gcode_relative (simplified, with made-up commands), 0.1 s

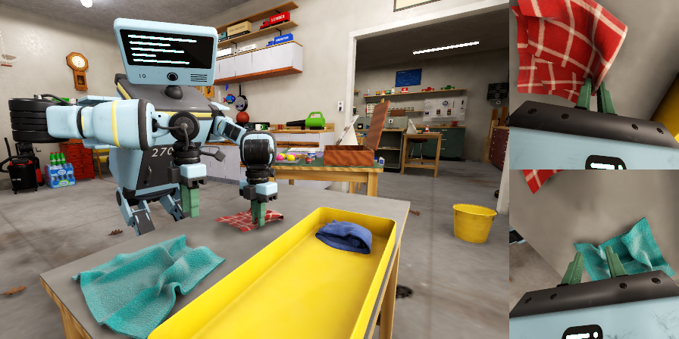R 550 -214 94, -1 -1 -100, 99 -16 -1, 40. L 615 -26 21, 0 0 -100, 100 -5 0, 12. Base. Camera 1068 -535 302, -66 73 -18, 74 67 -2

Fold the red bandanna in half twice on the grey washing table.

T2 G91 G1 X0.0 Y0.0 Z0.0 A0.0 B0.0 C0.0 S6.3
